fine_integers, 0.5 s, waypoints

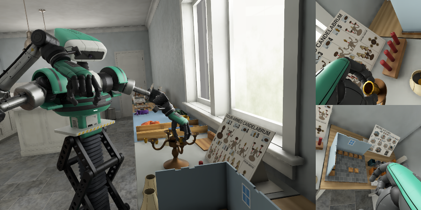R 436 -335 463, -1 0 -100, 98 18 -1, 40, tips 15 9 117, 15 85 118, 6 43 74, -10 40 66, -22 39 59. L 501 153 199, 0 1 -100, -100 -10 0, 21, tips 16 -29 124, 24 -65 126, 6 -65 125, -10 -40 61, -21 -40 55. Base. Camera 957 -727 538, -54 82 -16, 84 54 -8
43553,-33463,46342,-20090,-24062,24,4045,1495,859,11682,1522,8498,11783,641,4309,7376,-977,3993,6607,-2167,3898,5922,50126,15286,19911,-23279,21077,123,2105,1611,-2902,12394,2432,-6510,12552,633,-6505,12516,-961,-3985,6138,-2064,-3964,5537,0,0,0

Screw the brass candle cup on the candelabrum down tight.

43591,-33485,46250,-20034,-24128,9,4058,1489,852,11680,1523,8446,11784,641,4363,7344,-982,4015,6591,-2142,3899,5885,50152,15277,19872,-10481,29646,50,618,1530,-3845,12097,2234,-5890,12361,634,-5954,12334,-950,-4074,5725,-2085,-4021,5202,-60,66,3
